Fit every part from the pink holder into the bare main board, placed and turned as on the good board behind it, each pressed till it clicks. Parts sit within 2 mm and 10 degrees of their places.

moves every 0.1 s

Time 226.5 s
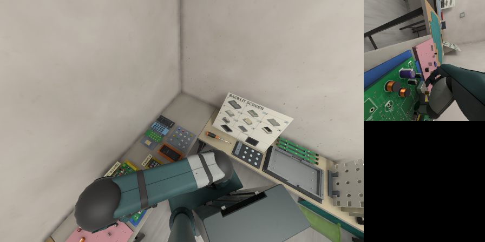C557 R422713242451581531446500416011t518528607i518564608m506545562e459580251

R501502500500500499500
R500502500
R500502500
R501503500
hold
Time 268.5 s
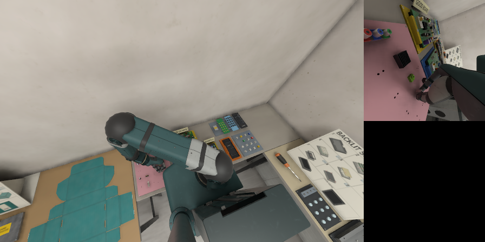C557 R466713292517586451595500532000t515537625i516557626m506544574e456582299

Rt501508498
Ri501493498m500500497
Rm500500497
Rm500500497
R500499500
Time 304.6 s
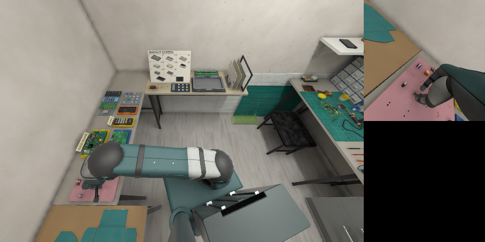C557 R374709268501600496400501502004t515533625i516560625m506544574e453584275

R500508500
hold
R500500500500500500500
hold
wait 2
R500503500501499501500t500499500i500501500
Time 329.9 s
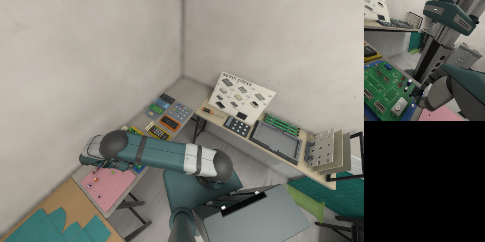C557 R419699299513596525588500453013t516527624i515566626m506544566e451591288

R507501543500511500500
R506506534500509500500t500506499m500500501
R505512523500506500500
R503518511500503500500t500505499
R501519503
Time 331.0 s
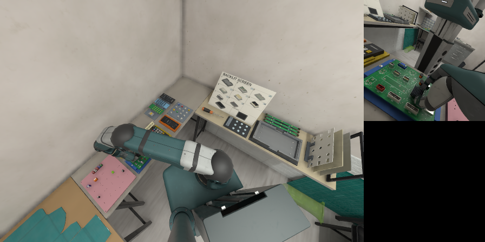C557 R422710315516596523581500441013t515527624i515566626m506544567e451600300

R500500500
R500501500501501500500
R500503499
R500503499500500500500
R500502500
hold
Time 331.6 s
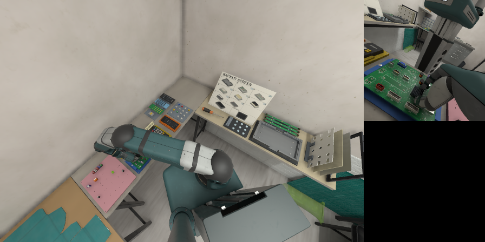C557 R422711315517596523581501441013t515527624i515566625m506544567e451601300

R501501500
hold
R500500500
hold
Rt500504499i500497499
Rt500501500i500499500
Rt500499500i500501500
Rt500497500i500503500
Rt500497500
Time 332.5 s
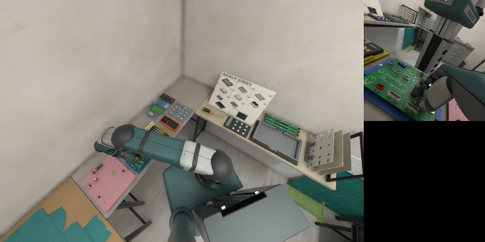C557 R422711315517596523581501441016t515525624i515567626m506544567e451601300

hold
Rt500499500i500502500m500500502
R500497500
R500494500m500500502
R501492500m500500502
R501491501m500500502
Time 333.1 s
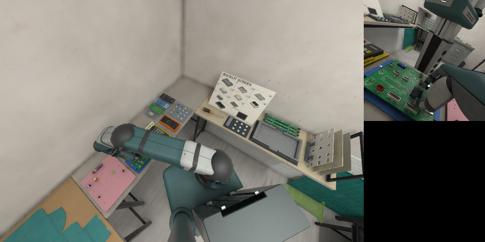C557 R422709315516596523581501441019t515523624i515570625m506544569e451599300

R502493504m500500502
R503496507499501500500m500500502
Rm500500502
R501500502m500500502
Rm500500502
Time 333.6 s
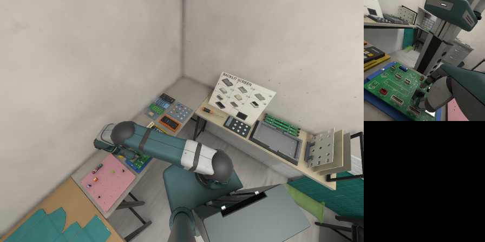C557 R423707317517596522580500440019t515523624i515570625m507544572e452598301

hold
Rt500505500i500495500m500500502
hold
Ri500495500
Rt500504500i500495500
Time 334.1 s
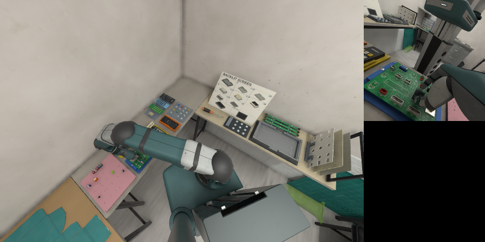C557 R423707317517596522580500440012t515528624i515565626m507544574e452598301

Rt500504500i500495500
Rt500504500i500495500
Rt500504500i501494500
Rt500504500i501494500
Rt500504500i501494500
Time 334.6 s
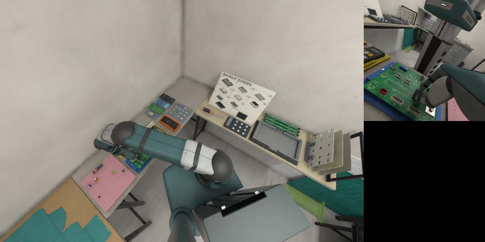C557 R423707317517596522580500440002t516533624i516557626m507544574e452598301

Rt499504500i500494500
Rt499504500i500494500
R500501500t500504500
R500503500t500505500
R500505500t500505500
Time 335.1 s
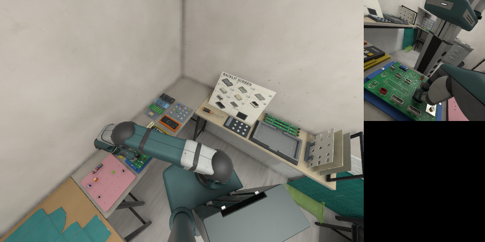C557 R423708317517596522580500440000t515538625i517550625m507544574e452598301

R500506500t500506500
R501506499t501507498i501494498m500500499
R501506499t501511496i502490496m500500497
Rt500513495i502488496
R502506500t499502499i500501500m500500497
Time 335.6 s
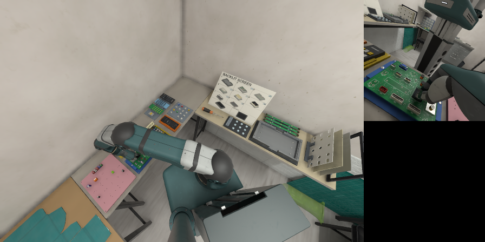C557 R422708317516596523580501440000t517539625i517549625m507544572e452599301

Rt499506498i500499499m500500499
Rt502526488i505478488m500500499
Rt502528487i505476487m500500497
R502507500i505476488
Rm500500497
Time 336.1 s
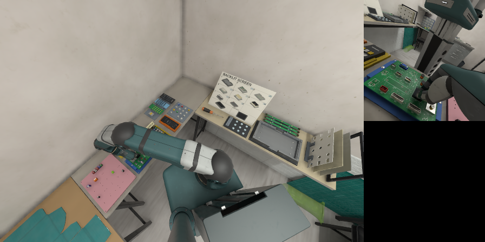C557 R422708317516596523580501440000t517540624i517549625m507544568e452599301

Rm500500497
Rm500500497
Rm500500497
Rm500500497
R503508500
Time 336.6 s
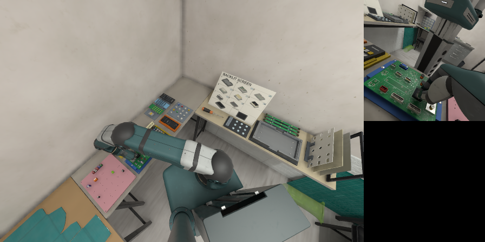C557 R422708317516596523580501440000t517540624i517548625m507544564e451599301

R503510500m500501498
hold
R503511500
R503511500
hold
hold
R503512500
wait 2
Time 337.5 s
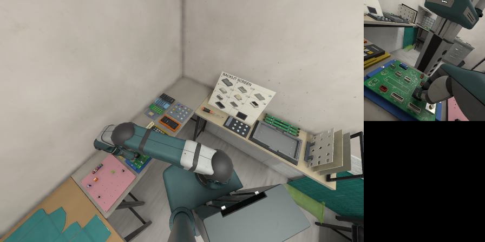C557 R421709317515596523580502440000t518541624i517549625m507545563e451599301

R501501500500500499500t500523490i504480490m500500501
R503502500t498507496i501496497m500499505
R503503501499500499500t498489500i498517502m500501507
Rt498482501i498521501m500499509
R502500501t499481501i498519501m500499508
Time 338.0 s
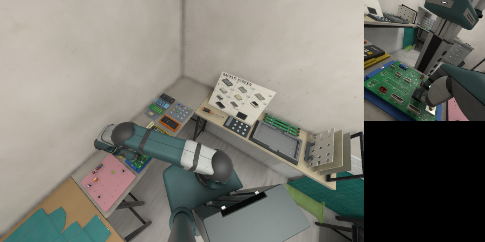C557 R422708317516596523580501440000t516535623i516556625m507545569e452599301

R501498500t499483501i498518500m500498504
R500493500t500495500i499513500m500500502
R499488500i500503500
R498486500502502501500t500502500i500499500
R496487499504504502500i500497500
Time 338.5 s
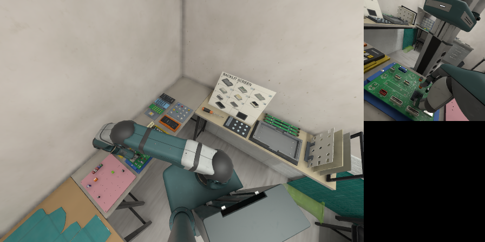C557 R422705317516596523580501440022t515521625i515574625m507544574e452595301

R491491498508508503500t500501500
R485497497512512505500
R479501496516517508500i500499500
R475502494518521511500
R473501493519524513500
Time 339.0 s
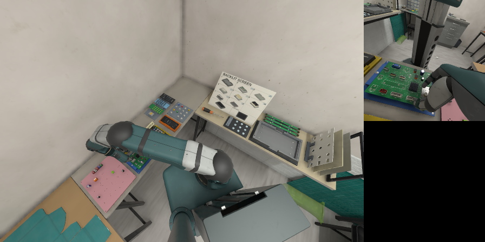C557 R413702315514590542560526425020t515522625i515571625m507544574e452592297

R472501491517526514500
R470501489515528514500
R469501487513528515500
R470501486511528516500
R470500485509529516500
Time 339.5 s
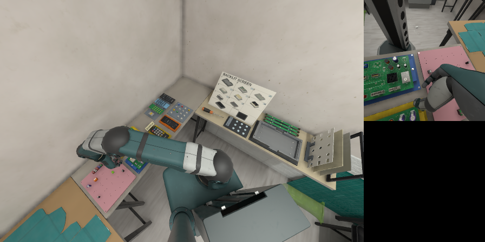C557 R398702309518580557508557418020t515522625i515571625m507544574e451591291

R469500483507530517500
R469500481504530518500
R470500478502529518500
R471500477500529518500
R471500475497529518500
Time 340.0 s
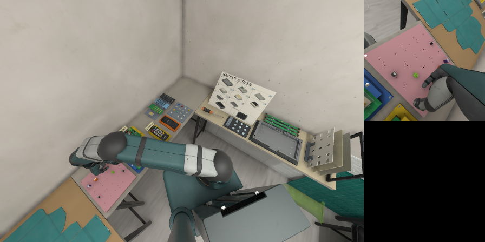C557 R381703298524583551448555435020t515522625i515571625m507544574e451590286

R471499473495529518500
R472499471493529518500
R474499471490528518500
R475499470488527518500
R475499470486526518500
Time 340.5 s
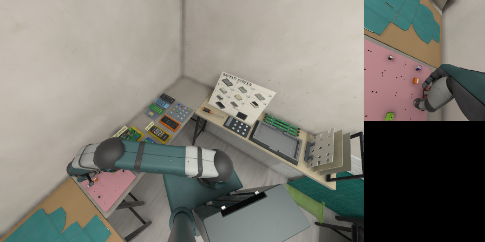C557 R366702283517595526409525468020t515522625i515571625m507544574e451589280

R478500472486523516500
R483501476487519514500
R488503481489514511500
R492505486492509507500
R495509492495505504500
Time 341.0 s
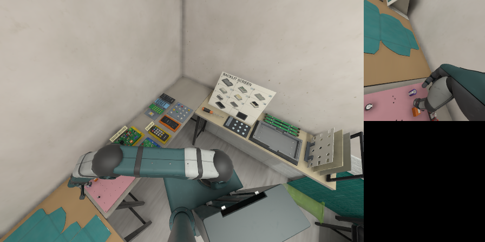C557 R357704271500600502400500496020t515522625i515571625m507544574e450591276

R498512497
R500512499
R501509500
hold
hold
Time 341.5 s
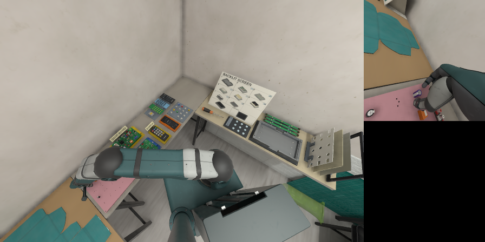C557 R356708270498600500400498498020t515522625i515571625m507544574e449595276

hold
R500500500
Rt500505500i500496500
R499500500500500501500
R498500500500500502500t500505500i500496500
R498500500t500503499
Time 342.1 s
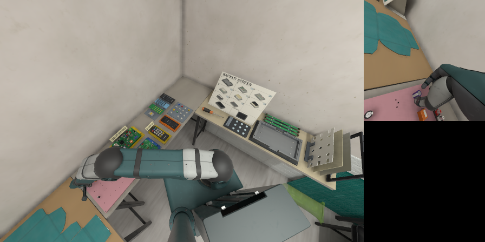C557 R356709270496600500400496498013t515527624i515567625m507544574e449595276

R499501500t501511497i502490497m500500498
R500504500t500504499i500496499m499500500
R500507500t501510497i502490497m500500498
R500507500t501514496i502487496m500500497
R500507500t501513496i502488496
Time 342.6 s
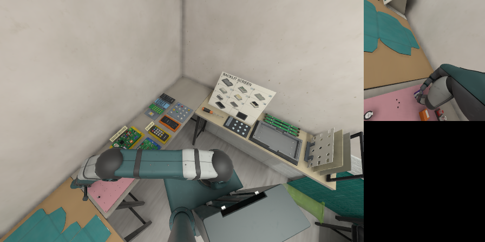C557 R355710270496600500400496498002t516535623i517559623m507544571e448597275

R501507500t501508498i501493498m500500497
R501508500t500504499i500498500m500500497
Rt500503499i500499500m500500497
Rt500501500i499501501m500500497
Rt500499500i499501500m500500497
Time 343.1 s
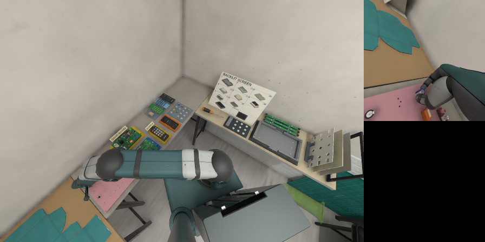C557 R356712270496600500400496498004t516534623i516561624m507544567e449598276

Rt500498501i500502501
R500500500t500499500i500501500m500500501
Rt500504499i501496499m500500501
Rt501509498i501491498m500500499
hold
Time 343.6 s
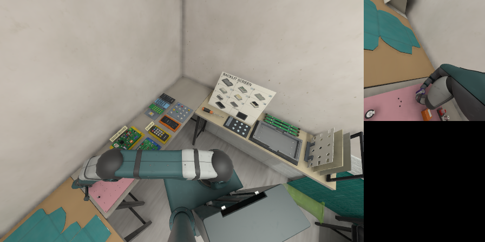C557 R356713270496600500400496498003t516534623i516561624m507544566e449599275

Rm500500497
R500499500t500508498i501492497m500501498
R500498500t500509498i501491497
R500496500
R500494500i501492498m500500499
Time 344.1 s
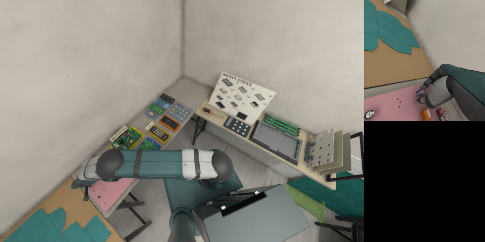C557 R355711270496600500400496498003t515534624i516560624m507545563e449598275

R500490500
R501485500
R503478499t501510497i501490497
R507475496500499500500
R515480489500498500500
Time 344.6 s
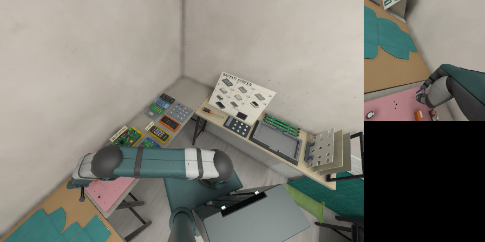C557 R357703269496600500400496497003t515535624i516560625m507545563e451590275

R524488482500497500500
R536495475500496500500
R546498470500494499500
R552499469500493499500
R553500470500493499500
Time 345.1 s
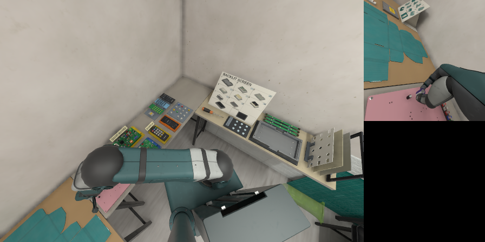C557 R379699255496600500401496487003t515535624i516560625m507545562e457575269

R547501474500494499500
R538500480500496499500
R526500487500497500500
R516501492500498500500
R508500495
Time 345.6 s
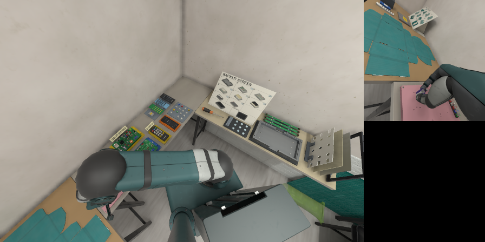C557 R394699248496600500402496481003t515535624i516560625m507545562e461569264

hold
R500500499500500499500
hold
R500500500
B501500499
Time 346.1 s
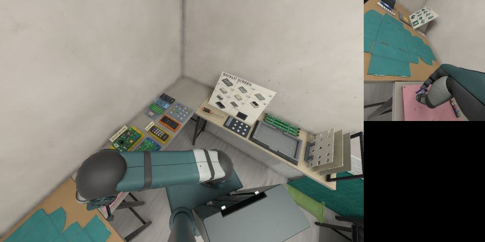C557 R395700247497600499402497481003t515535624i516560625m507545562e461568264

B505500491
B513500475
R500500502 B523499458
R500500503 B531499445
R500500502 B536498437
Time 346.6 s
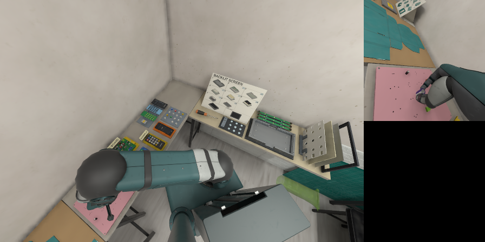C557 R395700247497600500402497481003t515535624i516560625m507545562e462568260

B537498433
R500500501 B535498436
B531498445
R501499499t502510497 B524499457
B515499474
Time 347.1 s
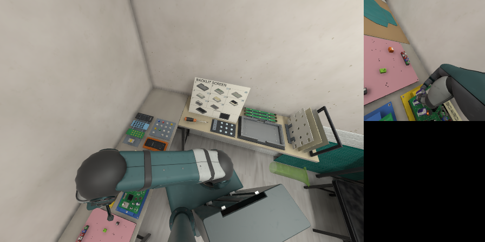C557 R395700247497600499402497481003t515535624i516560625m507545562e462568261

B506500490
R501500498
hold
hold
hold
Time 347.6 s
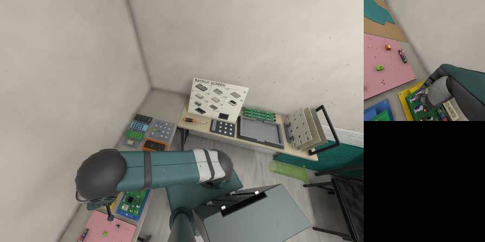C557 R395700247497600499402497481003t515535624i516560625m507545562e462568263

hold
hold
R506500498
R513500496500499500500
R524500491500497500500
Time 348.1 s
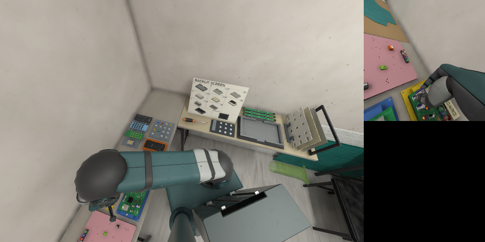C557 R398700246497600499402497480003t515535624i516560625m507545562e462568263

R535500487500496500500
R548500485500494500500
R557500485500493500500
R557500487500493500500
R552501489500494500500
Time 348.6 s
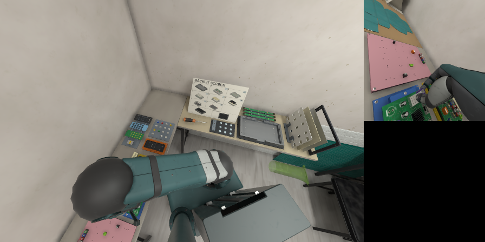C557 R425700239496600499405496469003t515535624i516560625m507545562e468562257

R541505492499495499500
R529510494500497499500
R517515496
R508517498
R502515499500500500500
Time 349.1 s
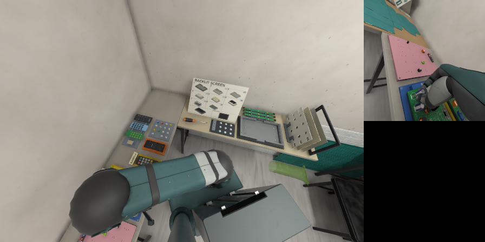C557 R436706237497600499406496465003t515535624i516560625m507545562e466566253

R500511499
R501506500
R501502500
R500500500500500500500
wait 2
R500501500
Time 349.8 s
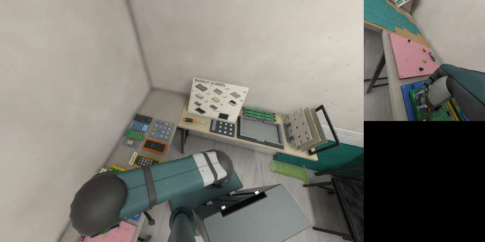C557 R436708237497600499406496465003t515535624i516560625m507545562e465569252

R500502499
R500502499
R500502500
R500502500
R500502500
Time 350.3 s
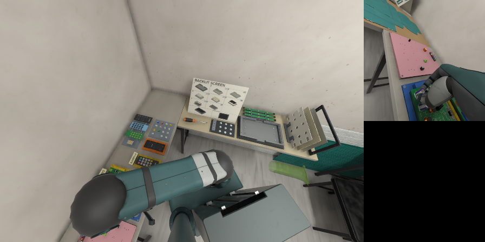C557 R436710237497600498406496465003t515535624i516560625m507545562e464570251

hold
hold
hold
R500502500t502517494i503485495m500500501
R500503500t503524490i504478491
R500504500
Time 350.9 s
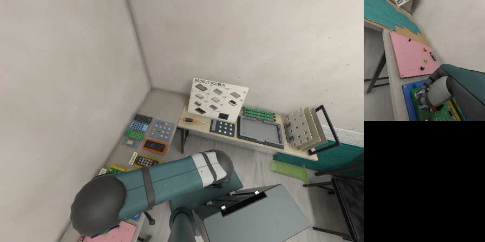C557 R436710237497600498406496465002t515535624i516560625m507545563e463570251

R500505500
Ri504478491
R500505500m500500499
hold
R500506500
